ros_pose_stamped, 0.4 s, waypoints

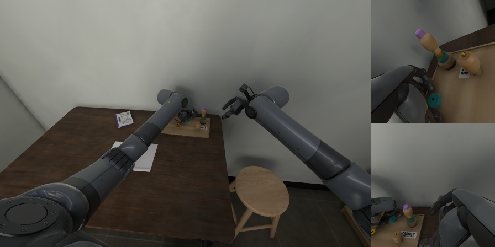R 699 52 142, -9 62 -78, 100 3 -8, 31, tips 17 13 124, 26 79 125, 6 44 75, -13 40 67. L 743 253 6, 10 6 -99, -86 50 -6, 22, tips 17 -20 107, 26 -73 109, 6 -44 75, -13 -40 67. Base. Head 21 41. Camera 129 30 552, 70 26 -66, 35 -94 0
right_pose: {position: {x: 0.6988, y: 0.0521, z: 0.1422}, orientation: {x: -0.666, y: -0.669, z: -0.199, w: 0.263}}
right_gripper: {position: 0.0315}
right_thumb: {thumb_x: 0.0170, thumb_y: 0.0134, thumb_z: 0.1236}
right_index: {index_x: 0.0265, index_y: 0.0791, index_z: 0.1250}
right_middle: {middle_x: 0.0056, middle_y: 0.0437, middle_z: 0.0750}
right_ring: {ring_x: -0.0131, ring_y: 0.0399, ring_z: 0.0668}
left_pose: {position: {x: 0.7429, y: 0.2526, z: 0.0060}, orientation: {x: -0.499, y: 0.865, z: -0.001, w: 0.057}}
left_gripper: {position: 0.0223}
left_thumb: {thumb_x: 0.0172, thumb_y: -0.0196, thumb_z: 0.1075}
left_index: {index_x: 0.0263, index_y: -0.0730, index_z: 0.1094}
left_middle: {middle_x: 0.0056, middle_y: -0.0439, middle_z: 0.0751}
left_ring: {ring_x: -0.0131, ring_y: -0.0404, ring_z: 0.0665}
base: {forward: 0.0000, left: 0.0000, turn_left: 0.000}
head: {pan: 0.360, tilt: 0.722}

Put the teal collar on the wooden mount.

right_gripper: {position: 0.0318}
right_thumb: {thumb_x: 0.0171, thumb_y: 0.0132, thumb_z: 0.1236}
right_index: {index_x: 0.0266, index_y: 0.0789, index_z: 0.1250}
right_middle: {middle_x: 0.0056, middle_y: 0.0440, middle_z: 0.0751}
right_ring: {ring_x: -0.0131, ring_y: 0.0399, ring_z: 0.0661}
left_pose: {position: {x: 0.7427, y: 0.2527, z: 0.0053}, orientation: {x: -0.498, y: 0.865, z: 0.000, w: 0.057}}
left_gripper: {position: 0.0149}
left_thumb: {thumb_x: 0.0171, thumb_y: -0.0246, thumb_z: 0.1073}
left_index: {index_x: 0.0253, index_y: -0.0680, index_z: 0.1084}
left_middle: {middle_x: 0.0056, middle_y: -0.0437, middle_z: 0.0747}
left_ring: {ring_x: -0.0133, ring_y: -0.0404, ring_z: 0.0658}
base: {forward: -0.0002, left: 0.0000, turn_left: -0.001}
head: {pan: 0.362, tilt: 0.720}
